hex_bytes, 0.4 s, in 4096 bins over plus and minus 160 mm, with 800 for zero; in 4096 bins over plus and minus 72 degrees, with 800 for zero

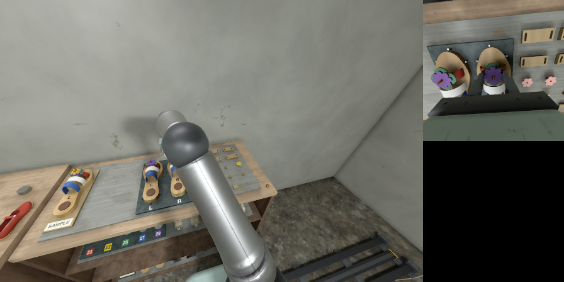R -198 525 553, 0 100 0, 97 0 26, 43. Base. Camera 624, 0 60 80, 100 0 0

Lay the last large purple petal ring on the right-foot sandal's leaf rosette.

803803807800800800C3D800800800
